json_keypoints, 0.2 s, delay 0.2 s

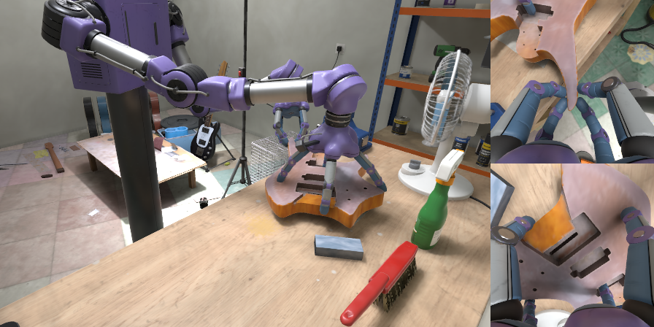R 781 -223 65, -3 4 -100, -9 99 5, 183, tips 0 -102 180, 121 0 175, 0 101 180, -143 3 159. L 630 68 52, 20 -57 -80, -62 -70 35, 26, tips 0 25 176, 21 -6 174, 3 -20 173, -20 2 174. Camera 808 -1003 504, -28 85 -45, 95 32 2
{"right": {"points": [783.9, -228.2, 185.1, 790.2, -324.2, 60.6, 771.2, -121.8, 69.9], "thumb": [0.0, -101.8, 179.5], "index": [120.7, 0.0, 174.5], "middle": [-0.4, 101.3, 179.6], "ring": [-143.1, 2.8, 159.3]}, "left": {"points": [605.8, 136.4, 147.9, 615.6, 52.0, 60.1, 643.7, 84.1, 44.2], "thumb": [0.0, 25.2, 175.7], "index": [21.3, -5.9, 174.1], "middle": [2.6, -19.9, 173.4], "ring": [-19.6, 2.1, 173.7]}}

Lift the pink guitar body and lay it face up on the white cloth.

{"right": {"points": [787.7, -222.0, 164.8, 796.6, -310.9, 40.9, 774.1, -123.5, 48.9], "thumb": [0.0, -76.6, 182.5], "index": [116.1, 0.0, 176.7], "middle": [2.9, 66.4, 182.6], "ring": [-135.2, -0.5, 166.1]}, "left": {"points": [605.8, 140.2, 130.8, 618.2, 61.0, 40.1, 636.4, 83.1, 28.5], "thumb": [0.0, 8.9, 166.1], "index": [11.8, 14.0, 167.9], "middle": [-12.4, -1.9, 160.5], "ring": [-1.6, -14.8, 160.8]}}
